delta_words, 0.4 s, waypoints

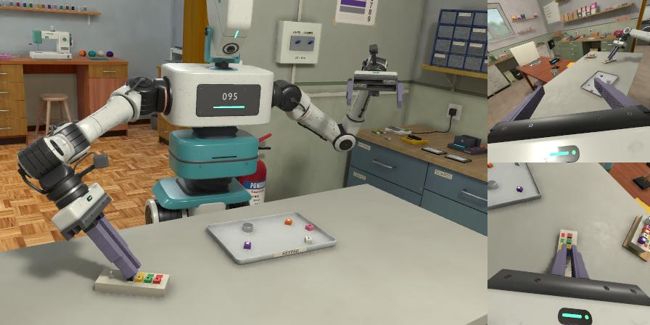R -181 472 776, 62 78 -4, -6 -1 -100, 11. L 391 210 1318, -22 30 -93, -97 7 25, 128. Base. Camera 518, 2 30 95, 100 -7 0

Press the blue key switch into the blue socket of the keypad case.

R left 2 down 23 away 1 tipaway 1 tipleft 1 close 11 L right 0
